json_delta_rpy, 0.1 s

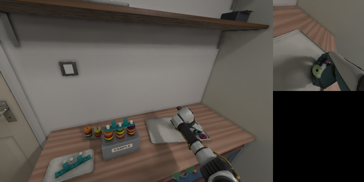R 372 -696 19, 0 0 -100, -36 -93 0, 44, tips 15 17 124, 24 76 125, 6 77 125, -10 40 66, -21 39 59. Base. Camera 110 -54 622, 76 -48 -44, -52 -86 4

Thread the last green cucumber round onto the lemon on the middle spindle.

{"arm": {"grip": 0.39, "thumb": {"thumb_x": 0.0, "thumb_y": 1.1, "thumb_z": 0.0}, "index": {"index_x": 0.0, "index_y": -1.9, "index_z": 0.0}, "middle": {"middle_x": 0.0, "middle_y": -1.6, "middle_z": 0.0}}}
